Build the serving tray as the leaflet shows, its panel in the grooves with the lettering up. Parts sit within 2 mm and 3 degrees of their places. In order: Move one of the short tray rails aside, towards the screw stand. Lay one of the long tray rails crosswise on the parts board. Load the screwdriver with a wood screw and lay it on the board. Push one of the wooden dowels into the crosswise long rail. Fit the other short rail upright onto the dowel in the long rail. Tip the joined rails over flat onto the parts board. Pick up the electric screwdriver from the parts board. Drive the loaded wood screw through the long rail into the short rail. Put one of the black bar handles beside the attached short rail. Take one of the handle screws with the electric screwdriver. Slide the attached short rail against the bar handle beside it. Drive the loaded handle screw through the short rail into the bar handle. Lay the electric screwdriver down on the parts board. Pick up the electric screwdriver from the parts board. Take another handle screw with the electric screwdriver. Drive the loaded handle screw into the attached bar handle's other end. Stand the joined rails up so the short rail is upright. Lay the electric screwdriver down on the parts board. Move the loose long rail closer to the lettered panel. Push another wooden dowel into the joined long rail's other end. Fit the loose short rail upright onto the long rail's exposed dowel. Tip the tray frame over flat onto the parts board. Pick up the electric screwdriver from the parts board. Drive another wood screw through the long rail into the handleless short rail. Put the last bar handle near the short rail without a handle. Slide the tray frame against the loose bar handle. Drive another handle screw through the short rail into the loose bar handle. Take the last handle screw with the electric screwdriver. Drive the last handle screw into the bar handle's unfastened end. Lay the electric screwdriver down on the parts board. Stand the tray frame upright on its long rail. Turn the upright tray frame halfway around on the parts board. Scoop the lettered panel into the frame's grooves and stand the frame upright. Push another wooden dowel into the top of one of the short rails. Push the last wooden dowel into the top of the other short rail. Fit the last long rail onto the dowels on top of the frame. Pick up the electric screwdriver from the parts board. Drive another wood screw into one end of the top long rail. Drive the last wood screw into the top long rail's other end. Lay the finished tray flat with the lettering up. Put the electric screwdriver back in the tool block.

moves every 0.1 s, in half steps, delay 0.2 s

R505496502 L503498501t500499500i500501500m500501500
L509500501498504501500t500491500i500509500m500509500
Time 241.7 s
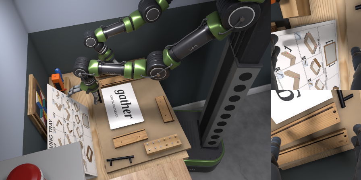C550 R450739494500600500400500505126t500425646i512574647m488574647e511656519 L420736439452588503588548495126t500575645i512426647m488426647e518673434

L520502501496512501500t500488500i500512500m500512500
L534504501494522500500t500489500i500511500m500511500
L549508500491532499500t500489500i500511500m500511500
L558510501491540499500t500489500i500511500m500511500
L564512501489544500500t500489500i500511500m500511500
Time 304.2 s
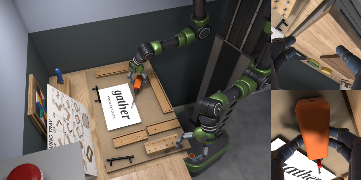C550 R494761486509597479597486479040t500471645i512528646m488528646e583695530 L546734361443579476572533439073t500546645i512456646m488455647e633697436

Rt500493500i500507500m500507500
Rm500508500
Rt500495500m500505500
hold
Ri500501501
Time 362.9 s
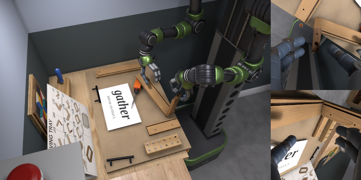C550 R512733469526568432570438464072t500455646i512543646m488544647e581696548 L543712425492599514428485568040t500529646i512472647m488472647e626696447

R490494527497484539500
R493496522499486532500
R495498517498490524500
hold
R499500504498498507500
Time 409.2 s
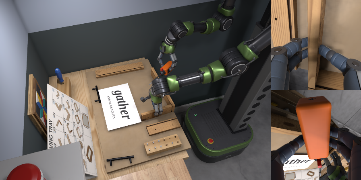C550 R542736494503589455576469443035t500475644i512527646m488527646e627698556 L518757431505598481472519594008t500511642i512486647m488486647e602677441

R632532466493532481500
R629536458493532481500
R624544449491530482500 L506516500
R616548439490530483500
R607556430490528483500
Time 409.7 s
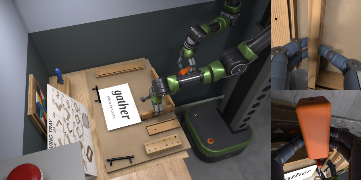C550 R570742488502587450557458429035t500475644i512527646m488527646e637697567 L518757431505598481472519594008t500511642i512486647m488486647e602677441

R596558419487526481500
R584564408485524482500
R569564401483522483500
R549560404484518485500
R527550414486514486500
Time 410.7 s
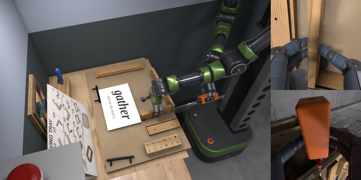C550 R593762457502578437526439425035t500474644i512527646m488527646e629698558 L518757431505598481472520594008t500511642i512485647m488486647e602677441

L508514499
hold
hold
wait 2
R500500500
R500502500
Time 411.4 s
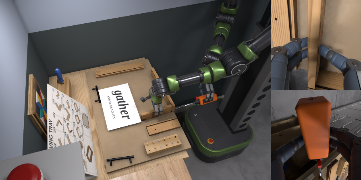C550 R591762457502577437526438426035t500474644i512527646m488527646e629698558 L518757431505598481472520594008t500511642i512485647m488486647e602677441

hold
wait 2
R497500499499500503500
R495502498
R490504497499502503500
R490504497499502503500
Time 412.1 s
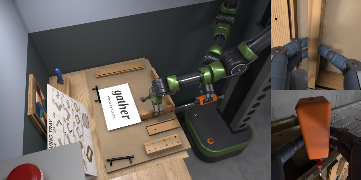C550 R591763457502577436526438426035t500474644i512527646m488527646e629698558 L518757431505598481472520594008t500511642i512485647m488486647e602677441

R493504498
L506514500
hold
R500498500
hold
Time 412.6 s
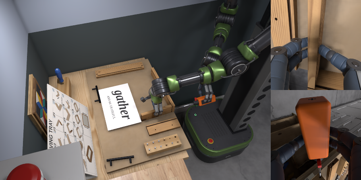C550 R590764456501577436526438426035t500474644i512527646m488527646e628698557 L518757431505598481472520594008t500511642i512485647m488486647e602677441

Rt500534485m500468486
R498498501
R496496501
R494496502
hold
hold
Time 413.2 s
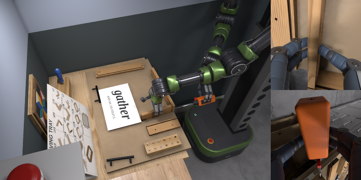C550 R589763456501577436526438426035t500474644i512526646m488526646e628698557 L518757431505598481472520594008t500511642i512485647m488486647e602677441

R500498500
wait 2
R500498500
R497500497
R494500496
R492500496
R490498497
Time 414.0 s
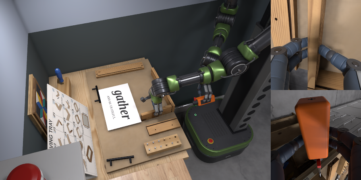C550 R588764456501577436526438426035t500474645i512526646m488526646e628698556 L518757431505598481472520594008t500511642i512485647m488486647e602677441

R490498497
R489498498
R488498496
R488498496
R488498496
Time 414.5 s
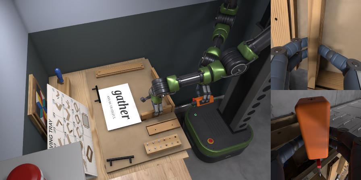C550 R586764455501577436526438426035t500474645i512526646m488526646e627698555 L518757431505598481472520594008t500511642i512485647m488486647e602677441

R489498498
R489498498
R488498496
R488498496
R490498497
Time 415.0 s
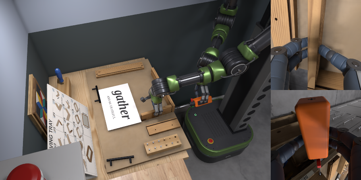C550 R584764454501577436526438426035t500474645i512526646m488526646e626698553 L518757431505598481472520594008t500511642i512485647m488486647e602677441

hold
R500498500
R502498499
hold
hold
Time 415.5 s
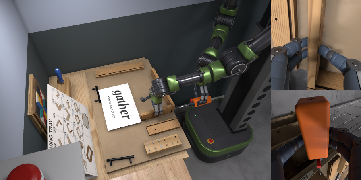C550 R583764454501577436526438426035t500474645i512526646m488526646e626698553 L518757431505598481472520594008t500511642i512485647m488486647e602677441

hold
hold
R498496501
R493496498
R490496497
R488496496
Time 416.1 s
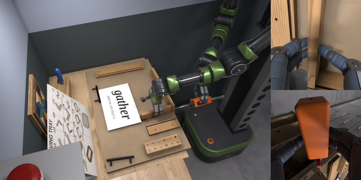C550 R583764454501577436526438426035t500474645i512526646m488526646e626698553 L518757431505598481472520594008t500511642i512485647m488486647e602677441

R486496496 L508516499
hold
R485496495
R487496494499502503500
R487494494 L511518500
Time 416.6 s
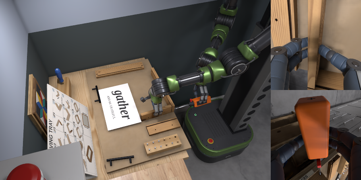C550 R582764454501577436527438426035t500474645i512526646m488526646e626698552 L518757431505598481472520594008t500511642i512485647m488486647e601676440

R487494494
R485494495 L511518500
R485496495
Lm500531483
R487496492
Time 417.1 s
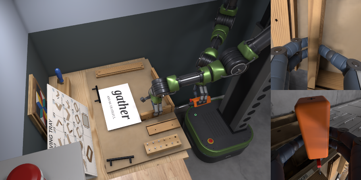C550 R582763454501577437527439426035t500474645i512526646m488526646e626698552 L517757431505598481472520594008t500511642i512485647m488486647e601676440

hold
R485496493
L511520500
Rt500537481i500470489m500471489
hold
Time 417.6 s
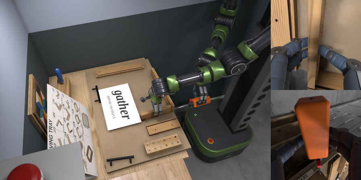C550 R582764454501577437527439426035t500474644i512526646m488526646e625698551 L517757431505598481472520594008t500511642i512486647m488486647e601676440

hold
R485494493
Rt500535483i500468488m500469488
hold
R485496493
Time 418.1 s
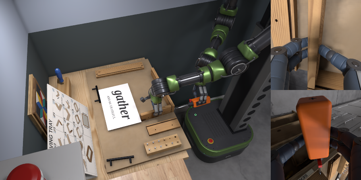C550 R581764454501578437527439425035t500475644i512527646m488527646e625698551 L517757431505598481472520594008t500511642i512485647m488486647e601676440

hold
R485496493
hold
R485494493
hold
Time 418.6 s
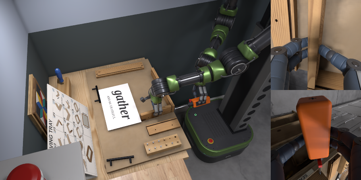C550 R581764454501578437527439425035t500475644i512527646m488527646e625698551 L517757431505598481472520594008t500511642i512485647m488486647e601676440

R483494493
hold
R485496493
hold
R485496493
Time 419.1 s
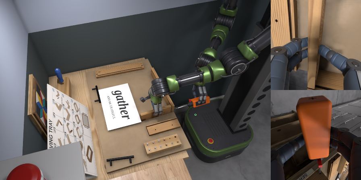C550 R580763454501578437527439425035t500475644i512527646m488527646e625698551 L517757431504598481472520594008t500511642i512486647m488486647e601676440

hold
hold
hold
R487494492
R485494493
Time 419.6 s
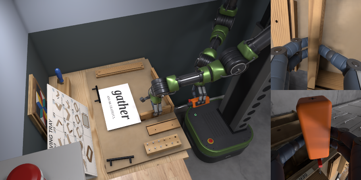C550 R580764453501578437527439425035t500475644i512527647m488528646e625698550 L517757431504598481472520594008t500511642i512486647m488486647e601676440

hold
hold
hold
hold
R487496492
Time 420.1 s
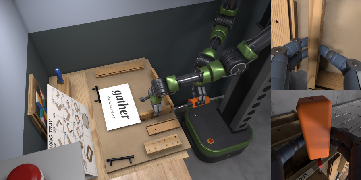C550 R580763453501578437527439425035t500475644i512527647m488528647e625698550 L517757431504598481472520594008t500511642i512486647m488486647e601676440

R485496493
hold
hold
hold
hold
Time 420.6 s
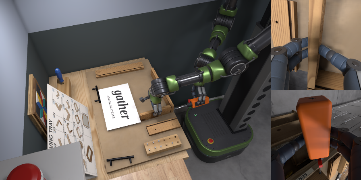C550 R579764453501578437527439425035t500475644i512527647m488528647e624698550 L517757430504598481472520594008t500511642i512486647m488486647e601676440

R487494492
hold
R487494492
L518522502
hold
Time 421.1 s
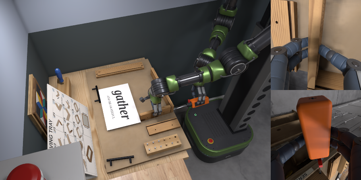C550 R579764453501578437527439425035t500476644i512527647m488528647e624698550 L516757430504598481472520594008t500511642i512486647m488486647e601676440

R485494495
hold
hold
hold
R487496492
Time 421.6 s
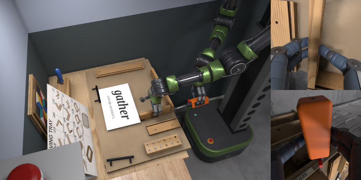C550 R579763453501578437527439425035t500476643i512528647m488528647e624698550 L516757430504598481472520594008t500511642i512486647m488486647e601676440

hold
hold
hold
R487494494
hold
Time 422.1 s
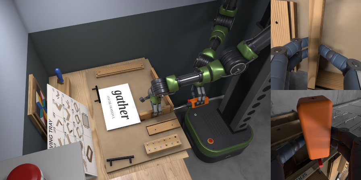C550 R579764453501578437527439425035t500476643i512528647m488528647e624698549 L516757430504598481472520594008t500511642i512486647m488486647e600676440

hold
R487494494
hold
hold
hold
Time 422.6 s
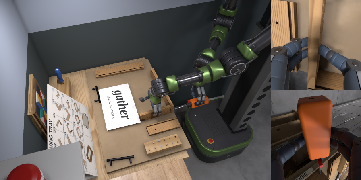C550 R579764453501578437527439425035t500476643i512528647m488528647e624698549 L516757430504598481472519594008t500511642i512486647m488486647e600676440

hold
hold
R487494494
hold
R485494493
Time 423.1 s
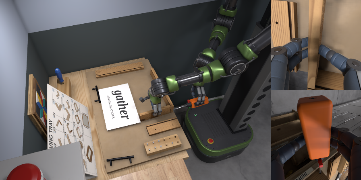C550 R578764453501578437527439425035t500476643i512528647m488528647e624698549 L516757430504598481472519594008t500511642i512486647m488486647e600676440

hold
hold
hold
hold
hold
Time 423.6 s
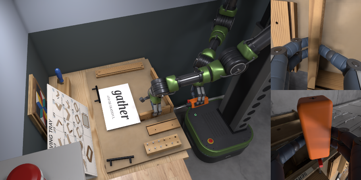C550 R578764453501578437527439425035t500476643i512528647m488528647e624698549 L516757430504598481472519594008t500511642i512486647m488486647e600676440

hold
hold
hold
hold
hold
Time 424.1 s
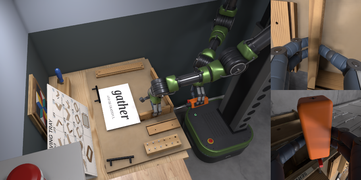C550 R578764453501578437527439425035t500476643i512528647m488528647e624698549 L516757430504598481472520594008t500511642i512486647m488486647e600676440

hold
hold
R487496494
R485496495
hold
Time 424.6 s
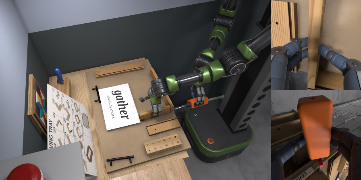C550 R578763453501578437527439425035t500476643i512528647m488528647e624698549 L516757430504598481472519594008t500511642i512486647m488486647e600676440

hold
R485494493
hold
hold
R487494494
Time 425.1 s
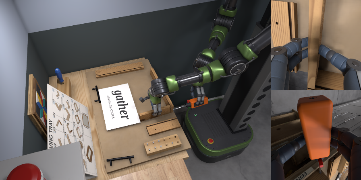C550 R578764453501578437527439425035t500476643i512528647m488528647e624698549 L516757430504598481472520594008t500511642i512486647m488486647e600676440

hold
R487494492
hold
hold
R485494495
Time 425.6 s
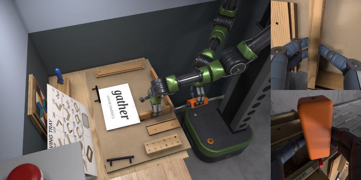C550 R578764453501578437527439425035t500476643i512528647m488528647e624698549 L516757430504598481472520594008t500511642i512486647m488486647e600676440

hold
hold
hold
hold
hold
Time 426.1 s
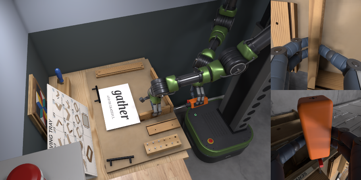C550 R577764453501578437527440425035t500476643i512528647m488529647e624698549 L516757430504598481472520594008t500511642i512486647m488486647e600676440

L523524505
hold
hold
R487494492
hold
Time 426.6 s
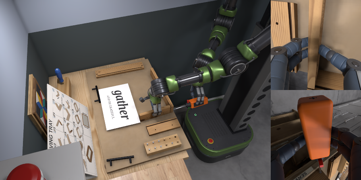C550 R577764453501578437527440425035t500476643i512528647m488529647e624698549 L516757430503598481472519594008t500511642i512485647m488486647e601676440

R485494493
hold
hold
hold
hold
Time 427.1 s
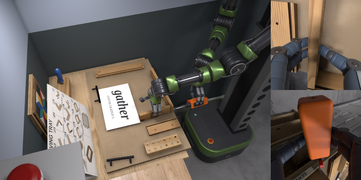C550 R577764452501578437527440425035t500476643i512528647m488529647e623698549 L516757430503598481472519594008t500511642i512485647m488486647e601676440

hold
R485494493
hold
hold
hold
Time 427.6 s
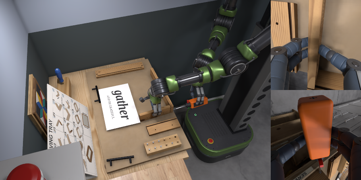C550 R577764452501578437528440425035t500476643i512528647m488529647e623698548 L516757430503598481472519594008t500511642i512485647m488486647e601676440

hold
hold
hold
hold
hold
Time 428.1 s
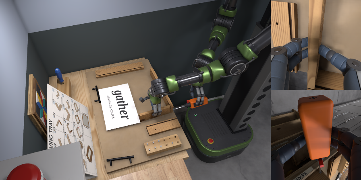C550 R577764452501578438528440425035t500476643i512528647m488529647e623698548 L516757430503598481472519594008t500511642i512485647m488486647e600676440

R485494493
hold
hold
hold
hold
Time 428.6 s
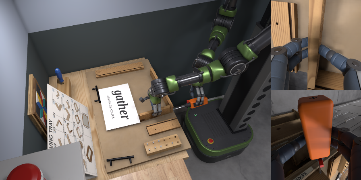C550 R577764452501578438528440425035t500476643i512528647m488529647e623698548 L516757430503598481472519594008t500511642i512485647m488486647e600676440

hold
hold
hold
hold
hold
